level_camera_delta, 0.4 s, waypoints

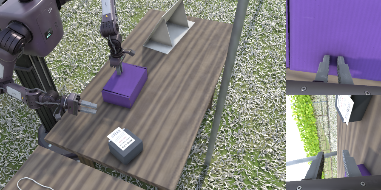R -289 1000 858, 96 25 -13, -25 97 5, 35. L -190 1052 1174, 0 100 0, -32 0 -95, 15. Base. Camera 1156, -4 73 68, 100 6 0

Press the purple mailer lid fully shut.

R523497439504520486500 L500500500 B500500500
